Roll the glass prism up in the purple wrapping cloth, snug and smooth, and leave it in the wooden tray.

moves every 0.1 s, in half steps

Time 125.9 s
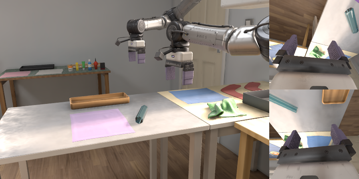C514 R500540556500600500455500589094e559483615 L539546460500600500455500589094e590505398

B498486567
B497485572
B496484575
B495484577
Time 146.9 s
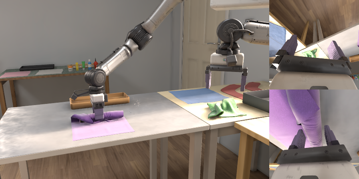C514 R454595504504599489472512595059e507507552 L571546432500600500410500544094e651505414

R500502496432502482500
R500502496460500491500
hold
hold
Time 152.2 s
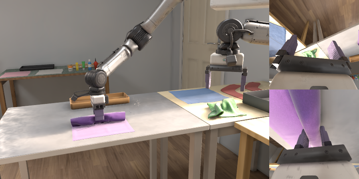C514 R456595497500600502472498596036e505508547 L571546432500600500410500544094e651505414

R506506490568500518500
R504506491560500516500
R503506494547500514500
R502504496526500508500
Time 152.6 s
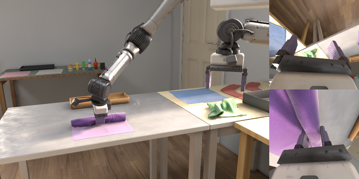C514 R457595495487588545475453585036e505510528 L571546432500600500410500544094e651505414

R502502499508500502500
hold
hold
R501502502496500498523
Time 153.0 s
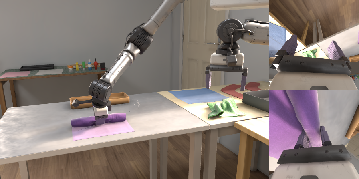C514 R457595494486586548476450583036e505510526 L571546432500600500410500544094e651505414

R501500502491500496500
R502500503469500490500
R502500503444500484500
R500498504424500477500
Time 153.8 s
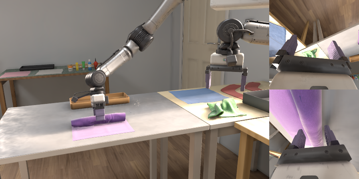C514 R457595495509595470474532591059e508509551 L571546432500600500410500544094e651505414

R499500498
hold
hold
R500500500500500500471
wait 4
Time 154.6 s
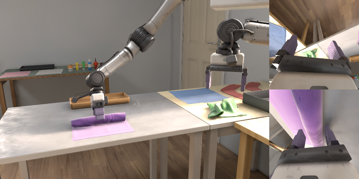C514 R457595495510593464474538589059e509510551 L571546432500600500410500544094e651505414

hold
hold
hold
hold
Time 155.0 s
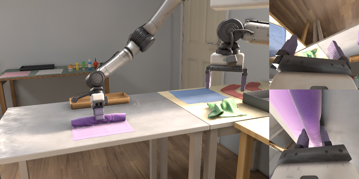C514 R457595494511593464474538589036e509510551 L571546432500600500410500544094e651505414

hold
R500500500505500501500
R503500494530500508500
R505500488556498516500
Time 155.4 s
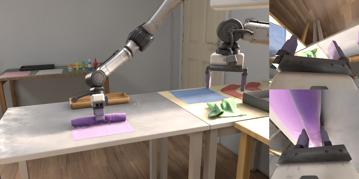C514 R457595494507597478473523594036e508509550 L571546432500600500410500544094e651505414

R507502484577498522500
R507504484588500525500
R505506488583502524500
R504506491568500521500
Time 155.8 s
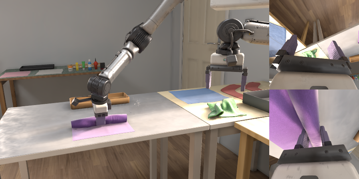C514 R458595490490592538475461588036e505509531 L571546432500600500410500544094e651505414

R501504495539500512500
hold
hold
hold
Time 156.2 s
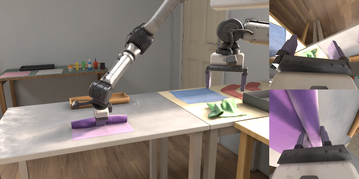C514 R458595490487587548476450583036e506510522 L571546432500600500410500544094e651505414

hold
R501500502497498499516
R501500502490498499500
R501500502467500491500
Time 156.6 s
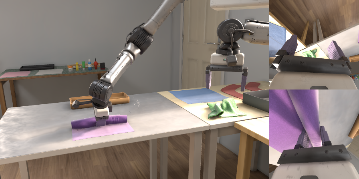C514 R458595490487590542475456586036e505510524 L571546432500600500410500544094e651505414

R502500499441500481500
R503502501419500475500
R502500499406500473500
R497498499412502475500
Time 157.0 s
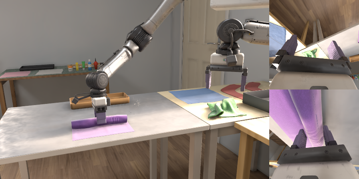C514 R459595490506598484472517594052e506509545 L571546432500600500410500544094e651505414

R496500498426502480500
R498502497457502490500
R500502500485500497500
hold
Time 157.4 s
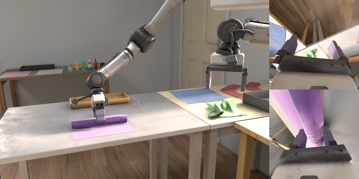C514 R458596490512590458475544586052e510511549 L571546432500600500410500544094e651505414

hold
R502500499500500500478
hold
hold
hold
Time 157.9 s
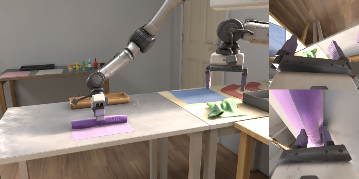C514 R458596490512590458475544586040e510511549 L571546432500600500410500544094e651505414

hold
hold
R501502502505500501500
R501500502532500507500
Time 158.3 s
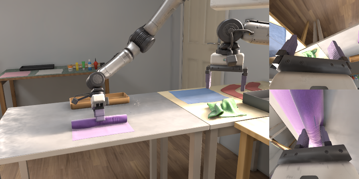C514 R458595490511592462474540588036e510510549 L571546432500600500410500544094e651505414

R501500502560500516500
R501502502585500523500
R502504503597500527500
R500506504592500528500
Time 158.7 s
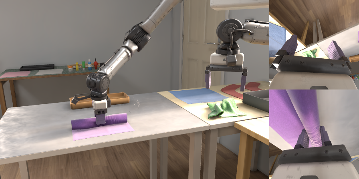C514 R458595490494597523473477593036e504508539 L571546432500600500410500544094e651505414

R500506504576500523500
R499504505545500513500
R499502505516500504500
R499502505
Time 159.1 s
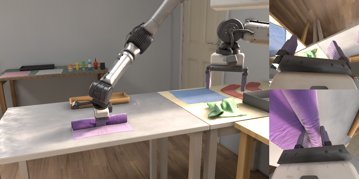C514 R458595490486587548476450583036e505509522 L571546432500600500410500544094e651505414

hold
hold
R501500502497500499523
R501498502489500497500
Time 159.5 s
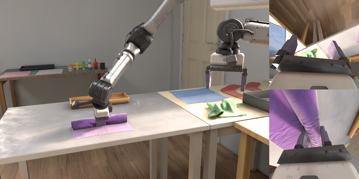C514 R458595490487587547476452584036e505509522 L571546432500600500410500544094e651505414

R501498502469500490500
R499498503444500484500
R500500504425500479500
R501500502414500476500
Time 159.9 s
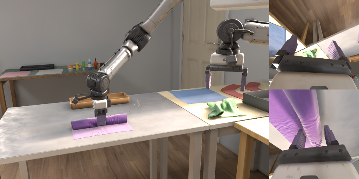C514 R459595491500600504472496596059e504508540 L571546432500600500410500544094e651505414

R500500496419500475500
R497500495432502482500
R498500497460502491500
hold
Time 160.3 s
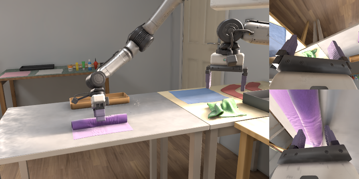C514 R458595490511593465474537589059e508509549 L571546432500600500410500544094e651505414

R499500498497500499500
hold
hold
R500500500501500502471
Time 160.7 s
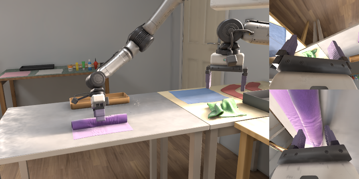C514 R458595490511593464475538589059e508509549 L571546432500600500410500544094e651505414

R500500500
R500500500500500500500
hold
hold
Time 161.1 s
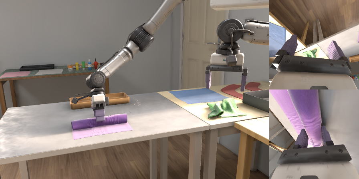C514 R458595490510593464474537589039e508509549 L571546432500600500410500544094e651505414

hold
hold
hold
R501502502505500501500
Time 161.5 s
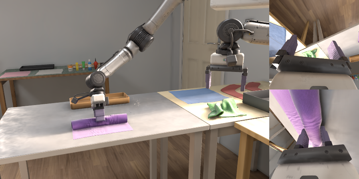C514 R458595490510593464474537589038e508509549 L571546432500600500410500544094e651505414

R503502501529500506504
R503502501556500514500
R501504502577498522500
R500506504589500527500
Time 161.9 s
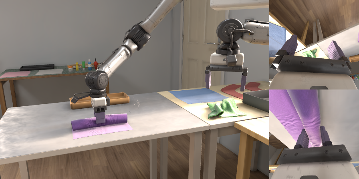C514 R458595489499600507472493596037e504507543 L571546432500600500410500544094e651505414

R501508506587500526500
R501508506572500521500
R501506506542500513500
R500504507
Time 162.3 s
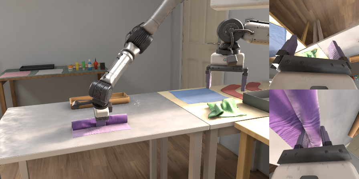C514 R458595489486587547476451584037e505509522 L571546432500600500410500544094e651505414

R500502507503500501500
hold
hold
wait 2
R501502502499500498514
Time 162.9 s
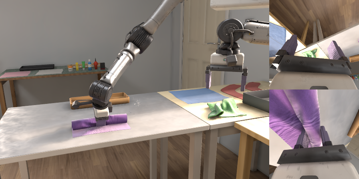C514 R458595490486587548476450583037e505509522 L571546432500600500410500544094e651505414

R501502502491500496500
R502502503466500489500
R502500503442500483500
R499498503420500477500
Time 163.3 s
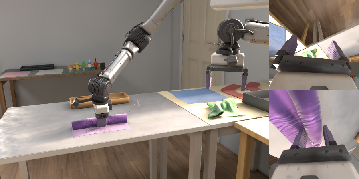C514 R459596490493596526473473592051e504508534 L571546432500600500410500544094e651505414

R499498498406500473500
R499498498412500475500
R496500498426502480500
R496500498455502489500
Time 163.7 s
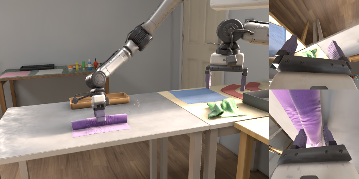C514 R458595490511593464474537589051e508509549 L571546432500600500410500544094e651505414

hold
hold
hold
R500500500500500500479
hold
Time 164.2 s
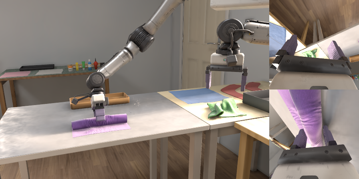C514 R458595490512590458475544586051e509510549 L571546432500600500410500544094e651505414

hold
hold
hold
hold
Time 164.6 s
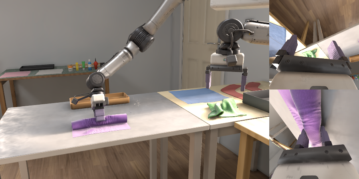C514 R458595490512590458475544586037e509510549 L571546432500600500410500544094e651505414

hold
hold
R500502500516500504500
R501500502546500512500e483488491
R503500501574498520500
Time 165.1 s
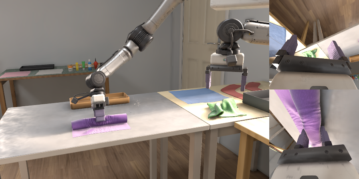C514 R458595490508596472473529592037e507508549 L571546432500600500410500544094e651505414

R504504502593500525500
R500506504597500527500
R500506504587500526500
R500504504561500518500
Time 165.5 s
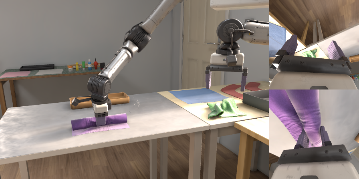C514 R458595490489592537474462589036e504509528 L571546432500600500410500544094e651505414

R500502504528500509500
hold
hold
hold
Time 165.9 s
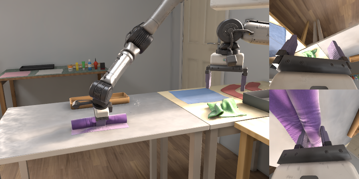C514 R458595490486587548476450583036e505509522 L571546432500600500410500544094e651505414

R500502500497500499515
R500500500491500496500
R501500502466500489500
R503500501441502481500
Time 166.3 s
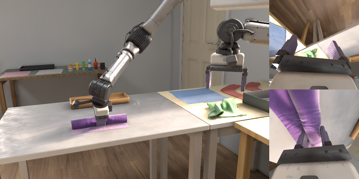C514 R458595490489592538474461588036e504509528 L571546432500600500410500544094e651505414

R504502502419500475500
R501500497406500473500
R498498497412500475500
R496500498426500480500
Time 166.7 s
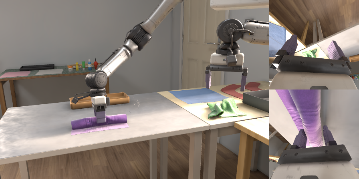C514 R459595490508597476473525593051e506508548 L571546433500600500410500544094e651505414

R497502499457502490500
R500502500485502497500
hold
hold
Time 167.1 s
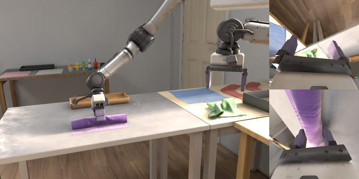C514 R458596490512590457475544586051e509510549 L571546432500600500410500544094e651505414

R500500500500500500479
hold
hold
hold
hold
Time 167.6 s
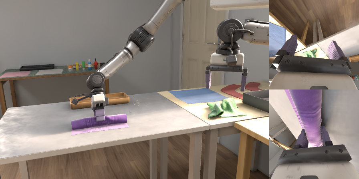C514 R458596490512590457475544586037e509510549 L571546432500600500410500544094e651505414

hold
hold
hold
R500500500505500501500
R500500500533500509500
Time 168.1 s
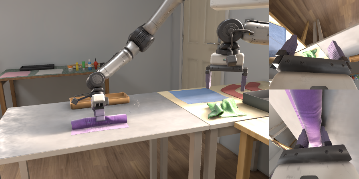C514 R458595490512590459475543587036e508509549 L571546432500600500410500544094e651505414

R501498502563500517500
R501502502585498523500
R500504504594500527500
R500506504589500527500
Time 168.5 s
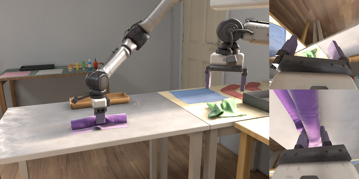C514 R458595490497599514472485595036e503507538 L571546432500600500410500544094e651505414

R502506503576500523500
R502504503545500513500
hold
hold
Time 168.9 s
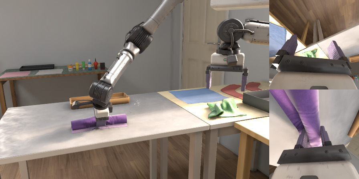C514 R458595490486587548476450583036e504509522 L571546432500600500410500544094e651505414

hold
hold
R500500500499500498515
R500500500491500496500
